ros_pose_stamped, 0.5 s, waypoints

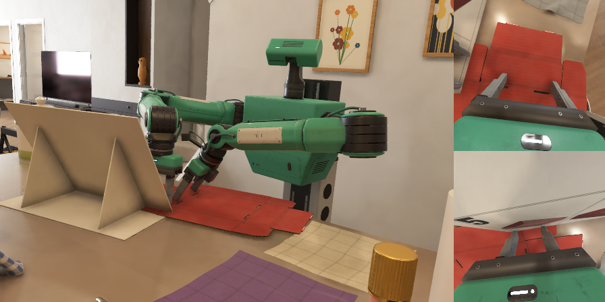R 659 27 954, 4 1 -100, 35 -94 0, 50. L 532 -13 938, 20 -49 -85, -93 -35 -1, 96. Base. Camera 1220 814 1286, -70 -68 -20, -70 71 6
right_pose: {position: {x: 0.6592, y: 0.0269, z: 0.9537}, orientation: {x: -0.984, y: -0.177, z: -0.019, w: 0.001}}
right_gripper: {position: 0.0500}
left_pose: {position: {x: 0.5319, y: -0.0132, z: 0.9385}, orientation: {x: 0.790, y: -0.547, z: 0.231, w: 0.153}}
left_gripper: {position: 0.0956}
base: {forward: 0.0000, left: 0.0000, turn_left: 0.000}

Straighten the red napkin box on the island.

right_pose: {position: {x: 0.6739, y: 0.0289, z: 0.9400}, orientation: {x: -0.984, y: -0.174, z: -0.035, w: 0.005}}
left_pose: {position: {x: 0.5224, y: -0.0169, z: 0.9122}, orientation: {x: 0.789, y: -0.558, z: 0.213, w: 0.147}}
left_gripper: {position: 0.0999}
base: {forward: -0.0001, left: 0.0000, turn_left: 0.000}
